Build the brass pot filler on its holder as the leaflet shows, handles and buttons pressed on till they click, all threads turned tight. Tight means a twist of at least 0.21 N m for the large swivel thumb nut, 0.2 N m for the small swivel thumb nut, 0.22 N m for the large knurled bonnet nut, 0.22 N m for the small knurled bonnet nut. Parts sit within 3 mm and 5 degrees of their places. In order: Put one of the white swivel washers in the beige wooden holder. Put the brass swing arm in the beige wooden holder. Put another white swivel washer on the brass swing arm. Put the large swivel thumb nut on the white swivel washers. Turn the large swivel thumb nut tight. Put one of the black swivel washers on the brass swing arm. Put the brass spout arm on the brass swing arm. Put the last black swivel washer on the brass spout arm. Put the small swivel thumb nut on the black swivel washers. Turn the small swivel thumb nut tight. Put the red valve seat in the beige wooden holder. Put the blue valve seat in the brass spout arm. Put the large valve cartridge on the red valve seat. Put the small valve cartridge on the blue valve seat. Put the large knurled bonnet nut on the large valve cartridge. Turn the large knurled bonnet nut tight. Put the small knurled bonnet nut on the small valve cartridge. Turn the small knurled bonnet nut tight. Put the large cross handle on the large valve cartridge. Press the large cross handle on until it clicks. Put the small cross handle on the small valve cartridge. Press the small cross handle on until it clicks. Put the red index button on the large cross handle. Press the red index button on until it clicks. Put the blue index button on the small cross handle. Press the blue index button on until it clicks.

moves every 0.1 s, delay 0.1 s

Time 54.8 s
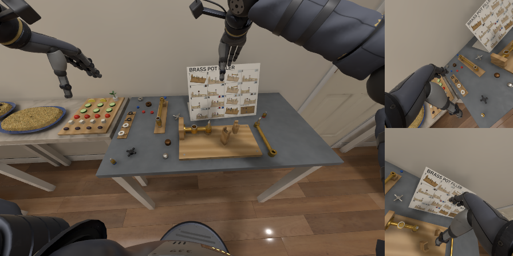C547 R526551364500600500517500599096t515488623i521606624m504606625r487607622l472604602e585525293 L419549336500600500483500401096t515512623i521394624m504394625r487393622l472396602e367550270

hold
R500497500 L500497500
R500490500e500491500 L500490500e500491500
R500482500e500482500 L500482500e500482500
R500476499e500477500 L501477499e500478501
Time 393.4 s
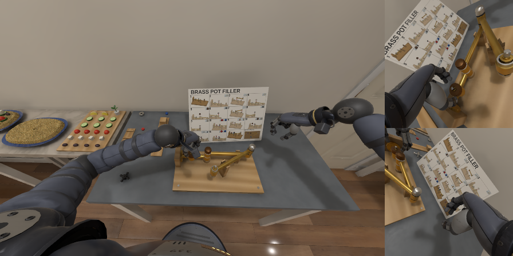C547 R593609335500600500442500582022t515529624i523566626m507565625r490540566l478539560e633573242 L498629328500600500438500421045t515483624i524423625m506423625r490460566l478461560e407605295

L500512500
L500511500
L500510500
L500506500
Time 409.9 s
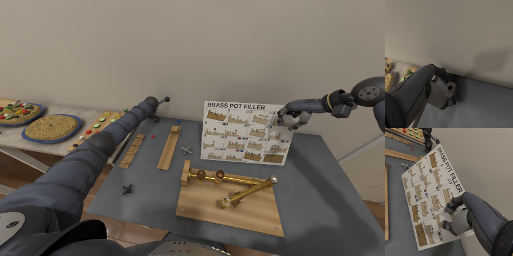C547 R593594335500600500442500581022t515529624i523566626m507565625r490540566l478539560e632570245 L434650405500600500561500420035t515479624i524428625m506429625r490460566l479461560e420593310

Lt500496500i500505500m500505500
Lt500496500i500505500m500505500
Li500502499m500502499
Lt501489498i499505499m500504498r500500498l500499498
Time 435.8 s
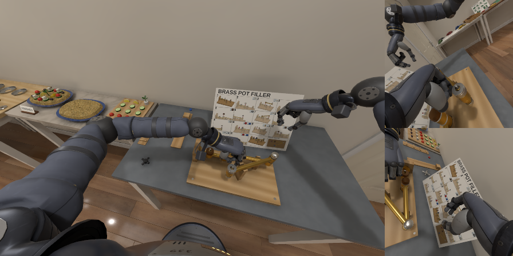C547 R593594335500600500442500581022t515529624i523566626m507565625r490540566l478539560e632570245 L543619304531594485407533514000t521456580i517451625m506456574r490460566l478461560e426580317

L484499488i500501500
L486500490e488497498
L488501488i501504499e489497498
L484501484i501508498e485498496
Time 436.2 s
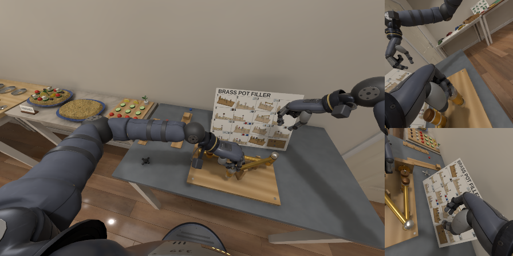C547 R593594335500600500442500581022t515529624i523566626m507565625r490540566l478539560e632570245 L538618299531594486407533514000t521456580i516442627m506456574r490460566l478461560e421579316

L478501490i501510497
L476500505i501509497
L485500516i501505499
L503500517i500503499
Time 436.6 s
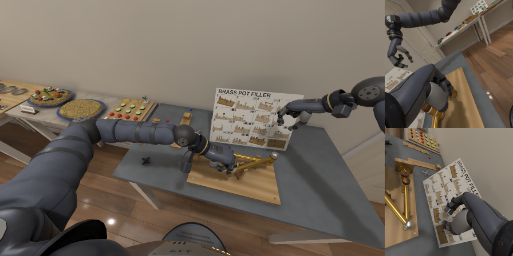C547 R593593335500600500442500581022t515529624i523566626m507565625r490540566l478539560e633570245 L531618300531594486407533514000t521456580i517453624m506456574r490460566l478461560e414578314

L514500514
L514500511i500499500
L513500512i499493503
L518500515i498488505
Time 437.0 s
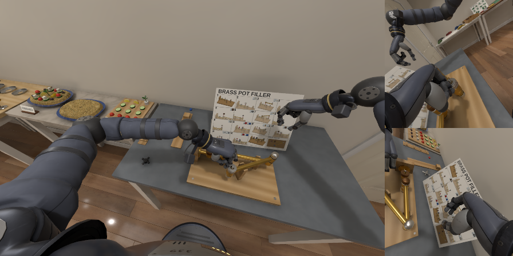C547 R593593335500600500442500581022t515529624i523566626m507565625r490540566l478539560e633570245 L535619305531594485407533514000t521456580i519464619m506456574r490460566l478461560e419579316

L520500513i497486506
L514500505i498487505
Li499496502
Li500501500
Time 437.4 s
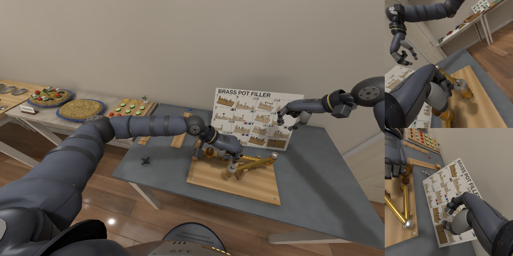C547 R593594335500600500442500581022t515529624i523566626m507565625r490540566l478539560e632570245 L540619309531594485407533514000t521456580i517449625m506456574r490460566l478461560e423580317

hold
hold
L501500500
hold
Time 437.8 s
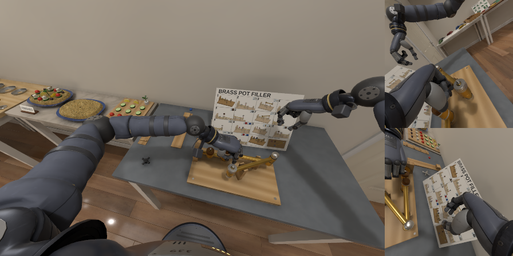C547 R593594335500600500442500581022t515529624i523566626m507565625r490540566l478539560e633570245 L540618309531594485407533514000t521456580i517452625m506456574r490460566l478461560e424580317

hold
hold
hold
hold
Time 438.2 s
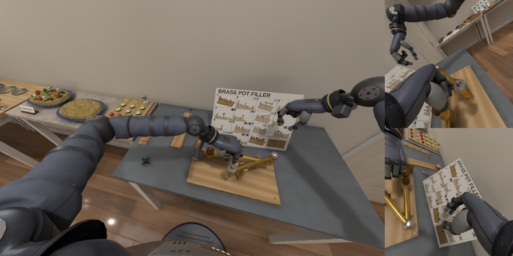C547 R593594335500600500442500581022t515529624i523566626m507565625r490540566l478539560e633570245 L540618309531594485407533514000t521456580i517452625m506456574r490460566l478461560e424580317

L508500491
L513499483
L502499483e502495502
L488499487
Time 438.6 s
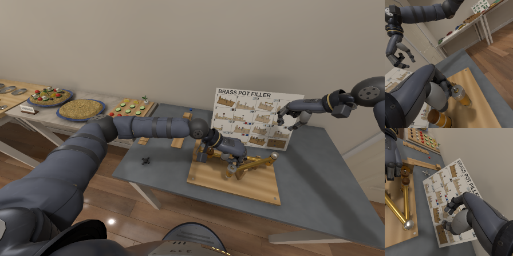C547 R593594335500600500442500581022t515529624i523566626m507565625r490540566l478539560e632570245 L542618303531594485407533514000t521456580i517451625m506456574r490460566l478461560e425579318

L486500489
L488500488
L484500485i502510497
L479500486i502513496
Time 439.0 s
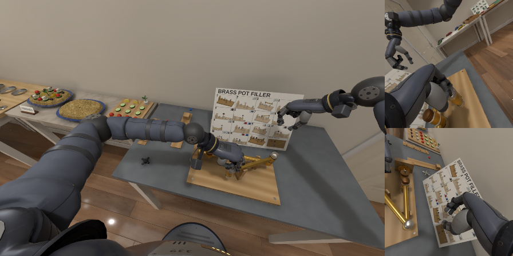C547 R593594335500600500442500581022t515529624i523566626m507565625r490540566l478539560e632570245 L537618298531594485407533514000t521456580i516443627m506456574r490460566l478461560e420578317

L476500500i502513496
L480501514
L495501517i500499501
L510500515
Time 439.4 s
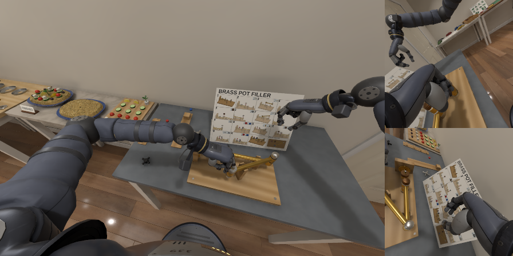C547 R593593335500600500442500581022t515529624i523566626m507565625r490540566l478539560e633570245 L531618301531594485407533514000t521456580i518455623m506456574r490460566l478461560e415578314

L514500512i499497501
L513500512i499498501
L517500514i499495502
L523500513i498492503e522499507
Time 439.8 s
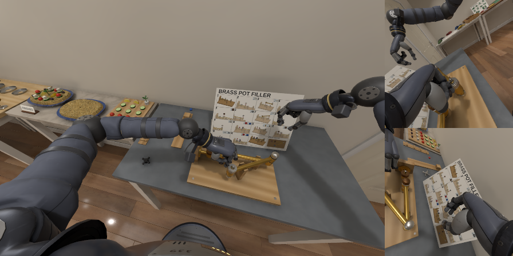C547 R593593335500600500442500581022t515529624i523566626m507565625r490540566l478539560e633570245 L536618307531594485407533514000t521457581i519462621m506456574r490460566l478461560e421579316

L525500499i498490504
L520500485i498490503
L502499482i499496501
L487499486i500499500
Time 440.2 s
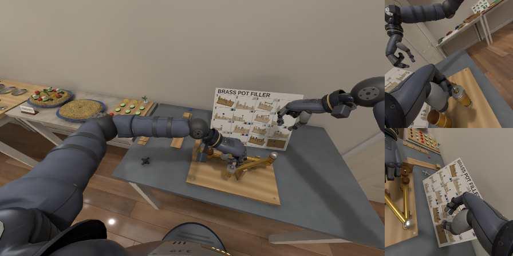C547 R593594335500600500442500581022t515529624i523566626m507565625r490540566l478539560e632570245 L542618303531594485407533514000t521456580i517450625m506456574r490460566l478461560e425578318

L485500489i501504499
L489501489i501505499
L486501485i501510498
L480501485i501512497
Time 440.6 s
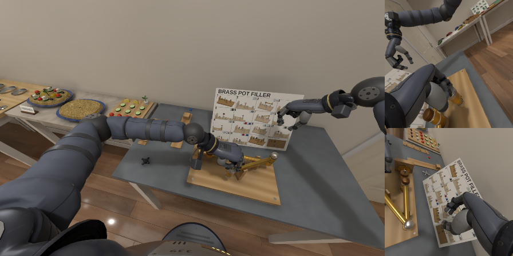C547 R593594335500600500442500581022t515529624i523566626m507565625r490540566l478539560e632570245 L537618298531594486407533514000t521456580i516442627m506456574r490460566l478461560e420578317

L476500499i502512497
L479499514i501508497e482493495
L495500518i500501500e496495500
L510501515e509499504
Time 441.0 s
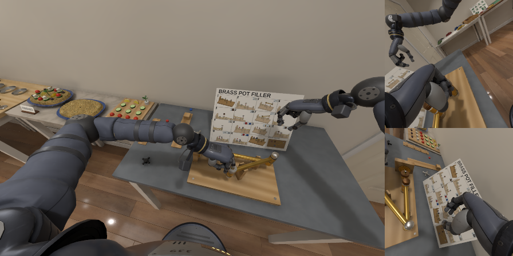C547 R593594335500600500442500581022t515529624i523566626m507565625r490540566l478539560e633570245 L531618301531594486407533514000t521456580i518456623m506456574r490460566l478461560e415576315

L515500511i500498501
L513499511
L516499514i499494502
L522500513i498492504
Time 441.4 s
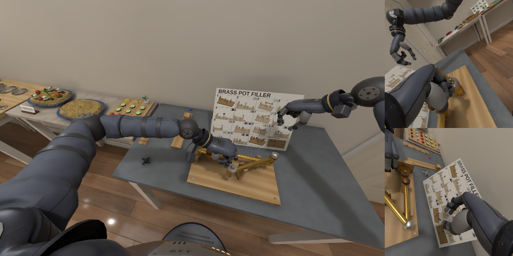C547 R593593335500600500442500581022t515529624i523566626m507565625r490540566l478539560e633570245 L536618306531594485407533514000t521457581i519463620m506456574r490460566l478461560e421577317

L525500500i498489505
L521500485i498488504
L503499482i499496501
L487499486i500499500
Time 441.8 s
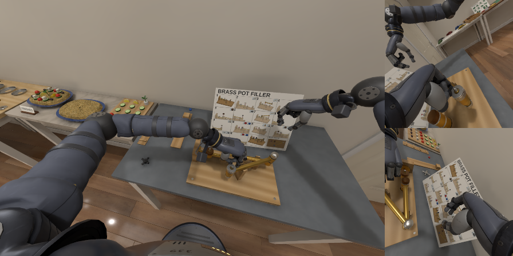C547 R593594335500600500442500581022t515529624i523566626m507565625r490540566l478539560e631570245 L542618303531594485407533514000t521456580i517450625m506456574r490460566l478461560e425577318

L484500489i500503499
L488501489e490497498
L486501485i502513497e487497497
L482499484e483496496
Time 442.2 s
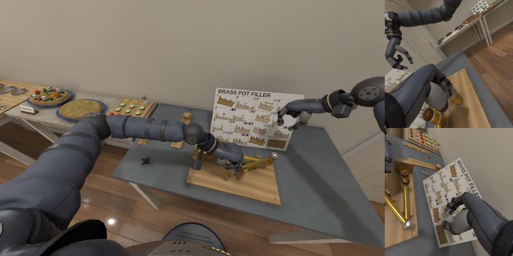C548 R593594335500600500442500581022t515529624i523566626m507565625r490540566l478539560e632570245 L537618298531594485407533514000t521456580i515441627m506456574r490460566l478461560e420576317

L485495489i502514496e488496497
L492489497
L500484501501500502500i500499500
L504483502502500504500
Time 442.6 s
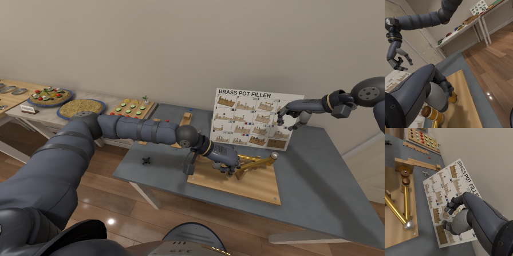C547 R593594335500600500442500581022t515529624i523566626m507565625r490540566l478539560e633570245 L534614296530594486406532514000t521456580i518456623m506456574r490460566l478461560e418574317

L505486504503501507500
L504491505504501510500
L504495507505500511500
L505497507505500512500
